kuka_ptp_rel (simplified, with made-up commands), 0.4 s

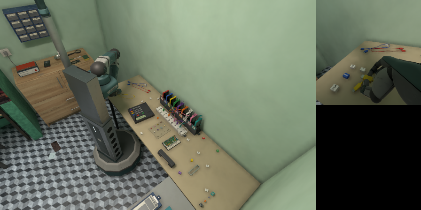R joints -24 94 135 -96 58, 284 138 42, 13 62 -78, 94 -33 -10, 3, tips 19 34 107, 18 60 108, 7 44 63. Torso joints 806. Base. Camera -597 -919 1249, 59 35 -73, 53 -85 1

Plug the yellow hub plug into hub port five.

PTP_REL {A1 12.36, A2 -24.89, A3 7.68, A4 29.75, A5 -0.29}
GRIP(0.5)
